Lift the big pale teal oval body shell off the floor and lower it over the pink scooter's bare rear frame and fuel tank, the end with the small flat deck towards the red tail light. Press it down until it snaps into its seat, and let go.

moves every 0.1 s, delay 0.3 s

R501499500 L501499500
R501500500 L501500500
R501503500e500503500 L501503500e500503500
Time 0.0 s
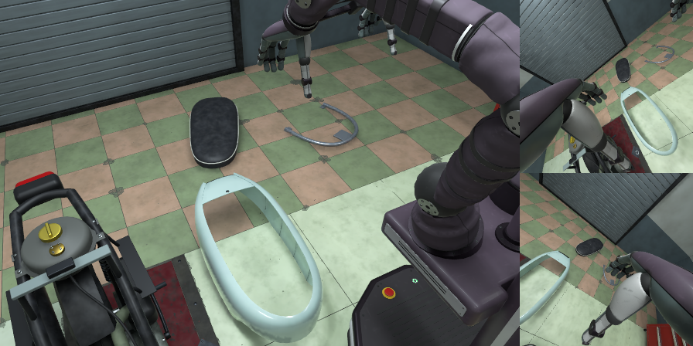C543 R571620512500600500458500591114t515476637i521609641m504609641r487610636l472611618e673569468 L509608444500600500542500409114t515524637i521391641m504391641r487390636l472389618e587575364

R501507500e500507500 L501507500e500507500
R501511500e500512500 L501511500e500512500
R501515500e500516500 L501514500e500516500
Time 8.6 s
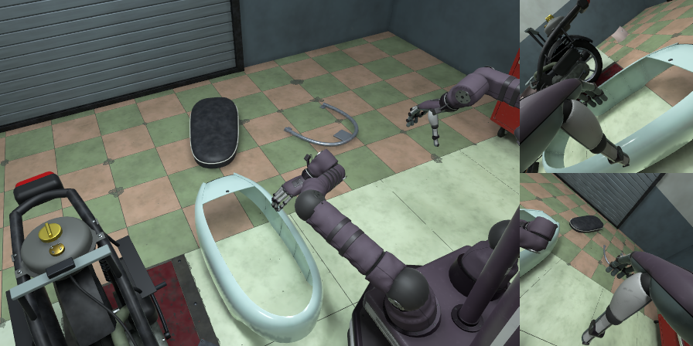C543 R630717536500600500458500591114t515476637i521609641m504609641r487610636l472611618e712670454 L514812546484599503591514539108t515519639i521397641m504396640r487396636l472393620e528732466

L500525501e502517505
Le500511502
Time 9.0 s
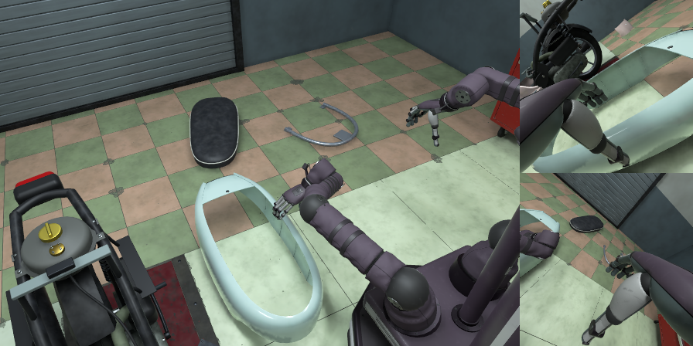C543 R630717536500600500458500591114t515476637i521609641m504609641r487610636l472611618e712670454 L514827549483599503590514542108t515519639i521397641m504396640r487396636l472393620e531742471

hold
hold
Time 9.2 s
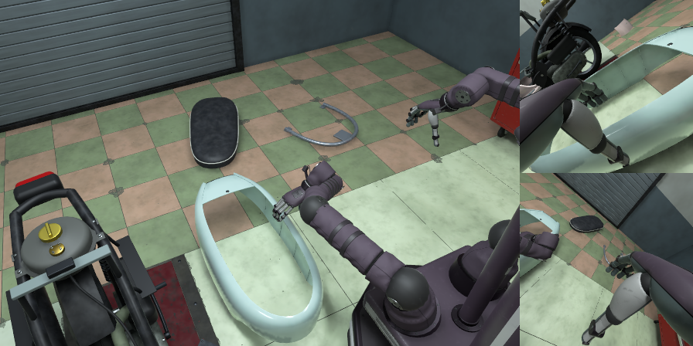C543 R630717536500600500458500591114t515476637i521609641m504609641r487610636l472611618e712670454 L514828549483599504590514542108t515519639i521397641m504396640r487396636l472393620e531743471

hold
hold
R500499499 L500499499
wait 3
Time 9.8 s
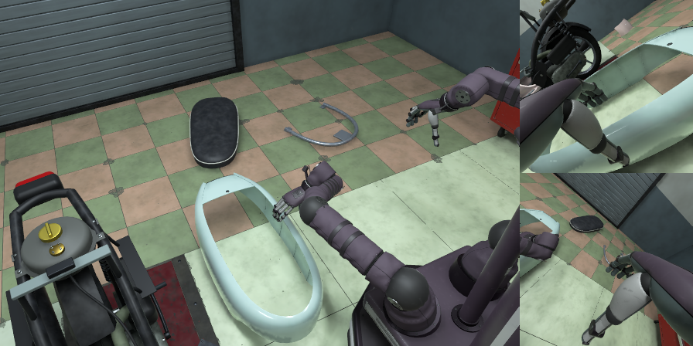C543 R630717536500600500458500591114t515476637i521609641m504609641r487610636l472611618e712670454 L514828549483599504590513542108t515519639i521397641m504396640r487396636l472393620e531743471

L501505497t500488501i500511500m500511500r500511500l501512501
L501512495t500486501i500512500m500512500r500512500l501513501
L501523494t500487500i500512500m500512500r500512500l500511500
L501531495t500491500i500512500m500512500r500512500l500509499
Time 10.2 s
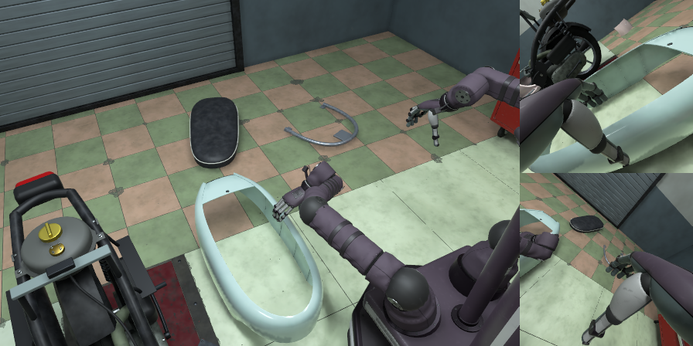C543 R630717536500600500458500591114t515476637i521609641m504609641r487610636l472611618e712670454 L514828549483599504590513542107t515519639i521397641m504397640r487396636l472393620e530743471

L500538496t500490500i500512500m500512500r500512500l500510499
L500541498t500489500i500512500m500512500r500512500l500510500
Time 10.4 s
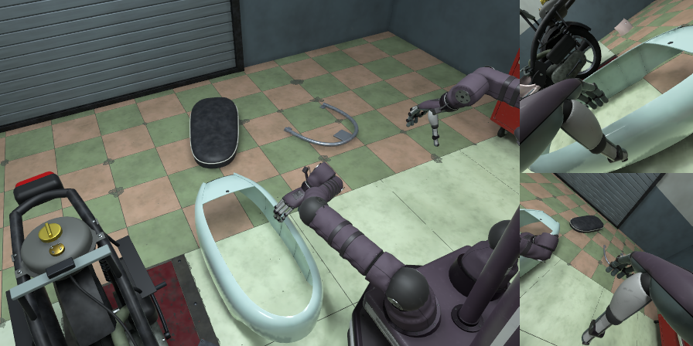C543 R630717536500600500458500591114t515476637i521609641m504609641r487610636l472611618e712670454 L514830548483599504590513542086t515507640i521407641m504407640r488406636l473405621e530745471

L500540499t500496500i500501500m500500499r500505500l500505500e506528505
L500537499t500488499i500505499m500501499r500504500l500504500
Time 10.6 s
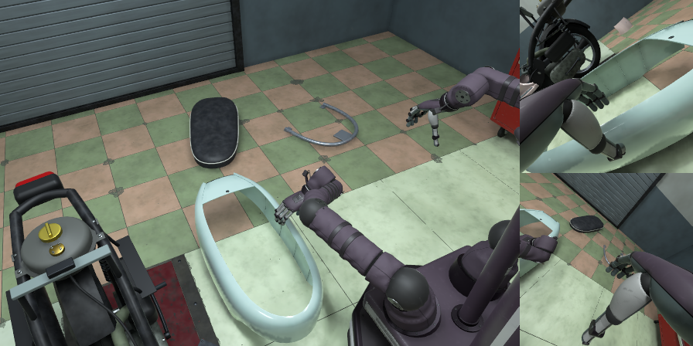C543 R630717536500600500458500591114t515476637i521609641m504609641r487610636l472611618e712670454 L514836547483599504590513542074t515503640i521414641m504413641r488413636l473410621e531748471

L500529499t499500500i500502500m500503500l500503500
L499521499t499500500m500504501
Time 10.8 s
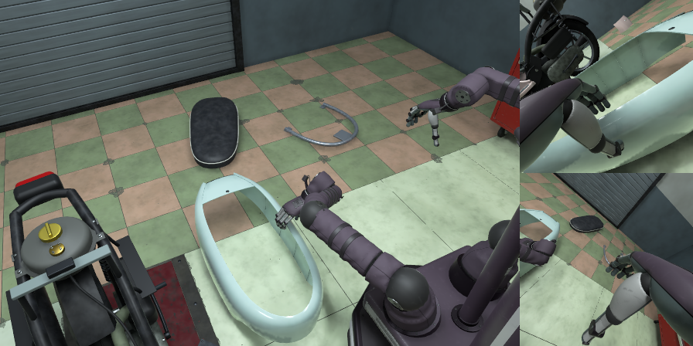C543 R630717536500600500458500591114t515476637i521609641m504609641r487610636l472611618e712670454 L514843547483599504590513542060t515495640i521421641m504421641r488420636l473417621e532752472

L499512500t500504500m500499500r500503500l500504500
Lt501489499i500507499m500501499r500501500l500501500
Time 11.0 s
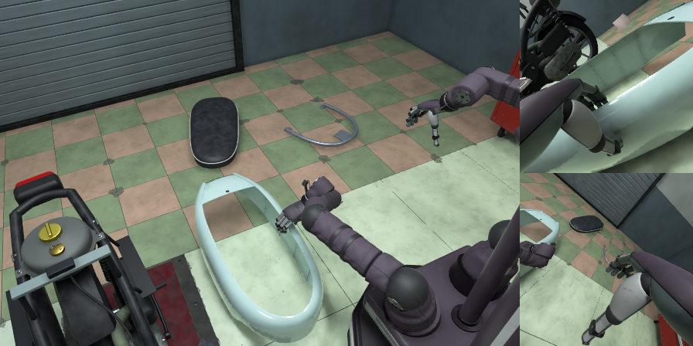C543 R630717536500600500458500591114t515476637i521609641m504609641r487610636l472611618e712670454 L514850547484599503590513542056t515491640i521422640m504419640r488422636l473418621e533757473

Lt501479498i500512498m500504499r500504500l500504500
Lm500506499
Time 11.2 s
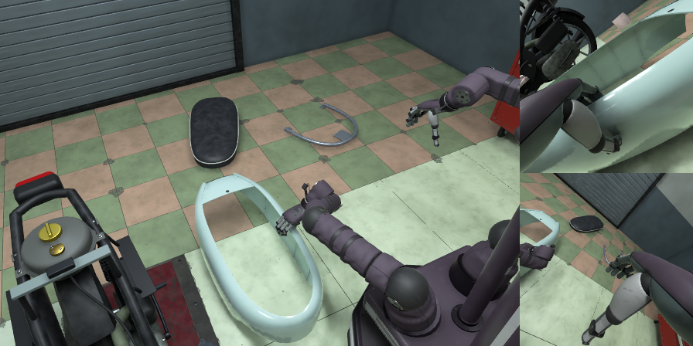C543 R630717536500600500458500591114t515476637i521609641m504609641r487610636l472611618e712670454 L514853546484599504590513542056t515494640i521423641m504422641r488423636l473420621e534758473

Lt500503500i500494501m500501501r500498500l500498500
R500499499 Lt500506500
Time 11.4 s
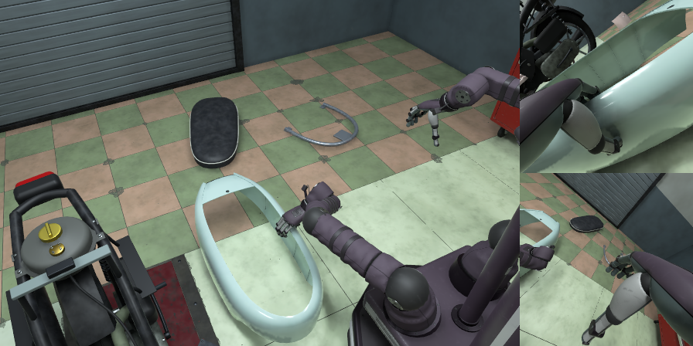C543 R630717536500600500458500591114t515476637i521609641m504609641r487610636l472611618e712670454 L514854547484599504590513542052t515491639i521427640m504422640r488424636l473422621e534759474

Li500502501m500503501r500505500l500505500
L499499499i500505500r500505500l500505500
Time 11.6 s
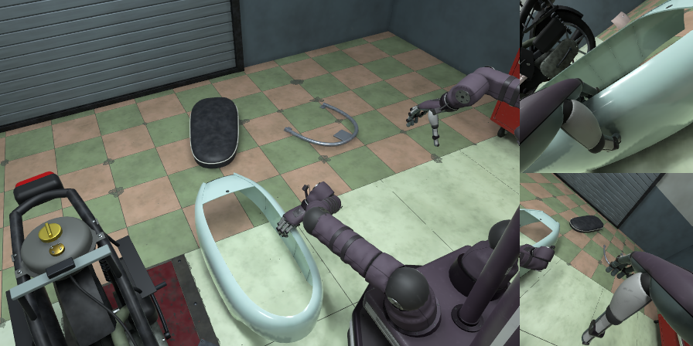C543 R630717536500600500458500591114t515476637i521609641m504609641r487610636l472611618e712670454 L515854547484599504590513542042t515487640i521434639m504426639r488427636l473424621e534759474

Lm500505500r500505500l500505500
Li500505500m500505500r500505500l500505500
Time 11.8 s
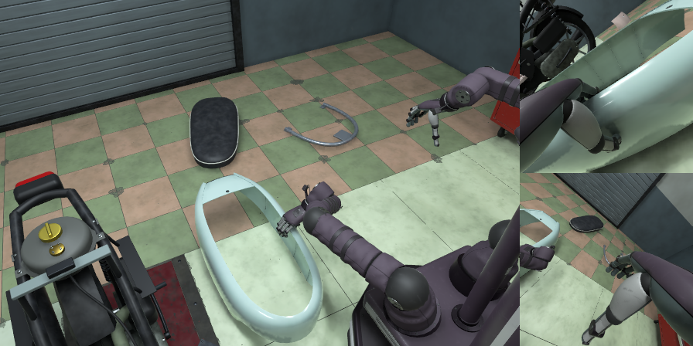C543 R630717536500600500458500591114t515476637i521609641m504609641r487610636l472611618e712670454 L514854547483599504590513542054t515493639i521425641m504424640r488423636l473421621e534759473

Lm500505500r500505500
Lm500505500r500505500l500505500
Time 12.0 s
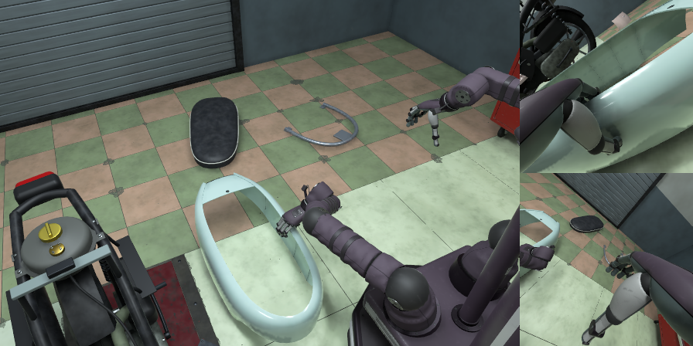C543 R630717536500600500458500591114t515476637i521609641m504609641r487610636l472611618e712670454 L514854547484599504590513542049t515494640i521432640m504428640r488429636l473426621e534759473

Li500505500m500505500r500505500l500505500
Lm500505500r500505500l500505500
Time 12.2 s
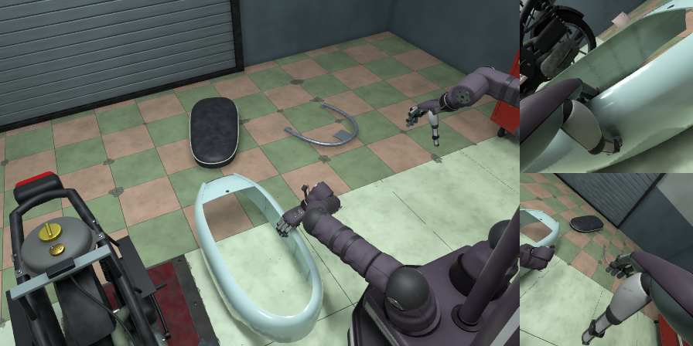C543 R630717536500600500458500591114t515476637i521609641m504609641r487610636l472611618e712670454 L514854547483599504590513542046t515494640i521434640m504431640r488431636l473429621e534759473

Li500505500m500505500r500505500l500505500
Li500505500m500505500r500505500l500505500
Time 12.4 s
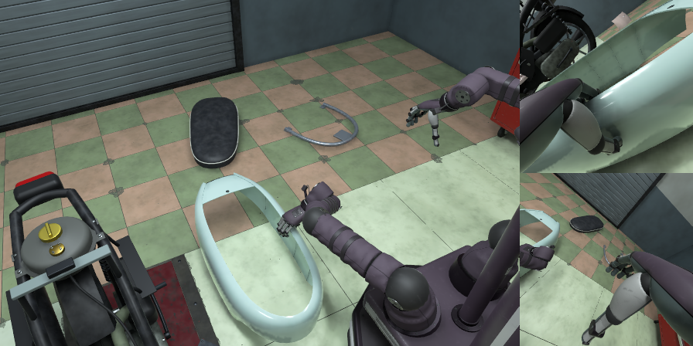C543 R630717536500600500458500591114t515476637i521609641m504609641r487610636l472611618e712670454 L514854547483599504590513542044t515494640i521436640m504434640r488434636l473431621e534759473

Li500505500m500505500r500505500l500505500
Li500505500m500505500r500505500l500506500
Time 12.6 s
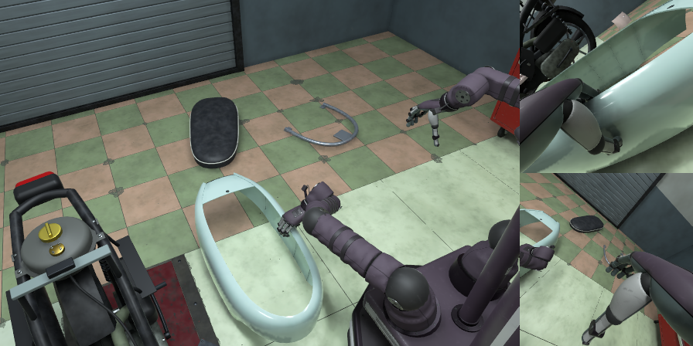C543 R630717536500600500458500591114t515476637i521609641m504609641r487610636l472611618e712670454 L514854547483599504590513542040t515494640i521440640m504437640r488438636l473435621e534759473

Li500505500m500505500r500505500l500506500
Li500505500m500505500r500505500l500503500
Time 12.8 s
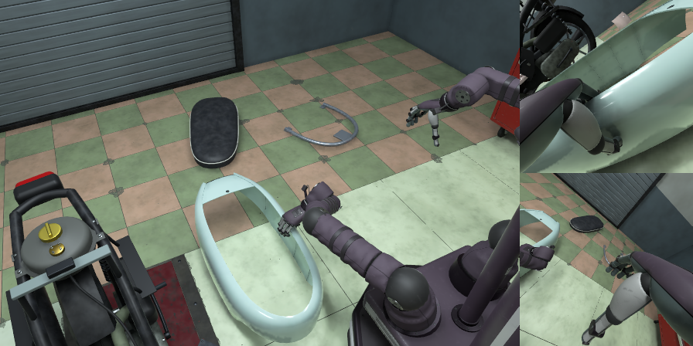C543 R630717536500600500458500591114t515476637i521609641m504609641r487610636l472611618e712670454 L514854547483599504590513542037t515494640i521443641m504440640r488441636l473438621e534759473

Li500505500m500505500r500505500l500499500
Li500505500m500505500r500505500
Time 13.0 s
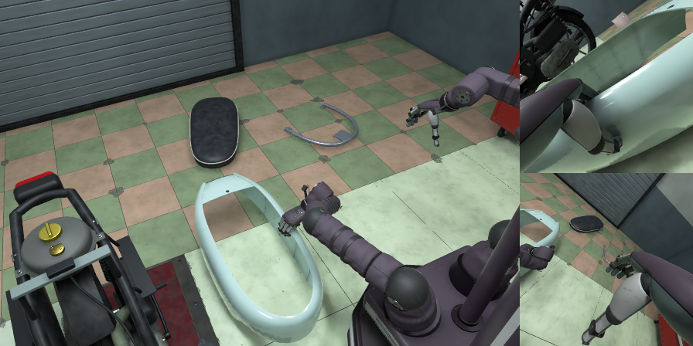C543 R630717536500600500458500591114t515476637i521609641m504609641r487610636l472611618e712670454 L514854547483599504590513542034t515494640i521446641m504444641r488444636l473442621e534759473

Li500505500m500505500r500505500
Li500501500m500505500r500504500
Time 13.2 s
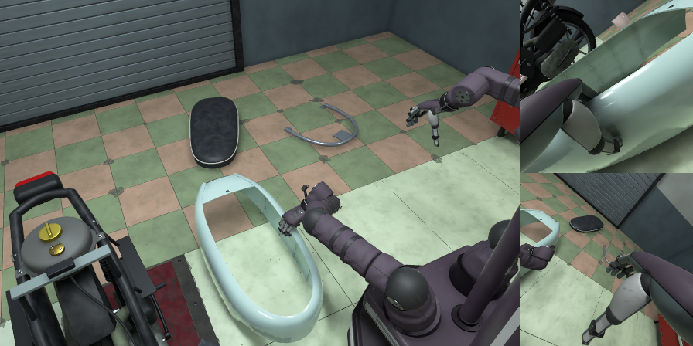C543 R630717536500600500458500591114t515476637i521609641m504609641r487610636l472611618e712670454 L514854546484599504590513542031t515494640i521449641m504447641r488447636l473443621e534759473

Lt500494500i500502499m500500499r500505500l500501500
Lt501482499i499507496m500502498
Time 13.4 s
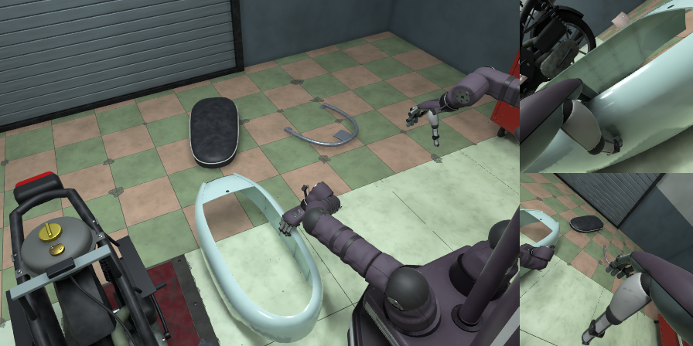C543 R630717536500600500458500591114t515476637i521609641m504609641r487610636l472611618e712670454 L514854547484599504590513542028t515494640i521452641m504450641r488450636l473442621e534759473

Lt502472496i498513493m500504496l500502499
Lt502471495i498513494l500503499
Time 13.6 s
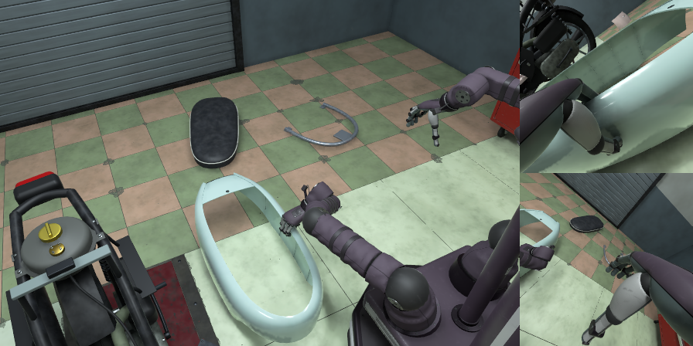C543 R630717536500600500458500591114t515476637i521609641m504609641r487610636l472611618e712670454 L514854546484599504590513542027t515494640i521452641m504453641r488453636l473442621e534759473

Lt502468493i498514495m500508498r500503500
Lt502468493i499511497
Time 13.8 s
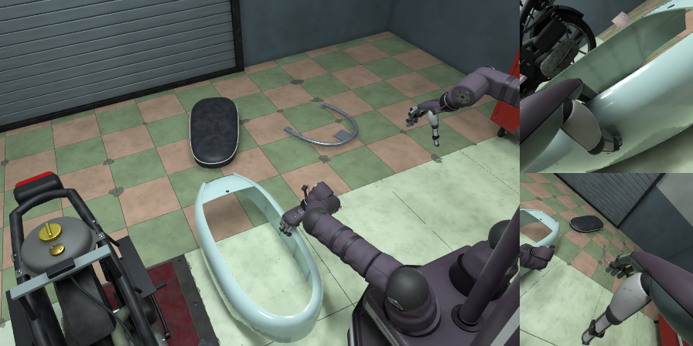C543 R630717536500600500458500591114t515476637i521609641m504609641r487610636l472611618e712670454 L514854547484599504590513542022t515491640i521454639m504453639r488455636l473442621e534758473

Li499510497
hold
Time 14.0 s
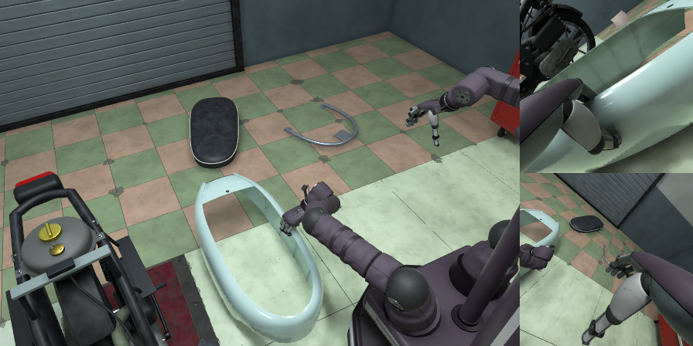C543 R630717536500600500458500591114t515476637i521609641m504609641r487610636l472611618e712670454 L514854547485599505590511542018t515490640i520458637m504457637r488456636l472444620e533758473

L500498499497500505500
L499496498496500506500
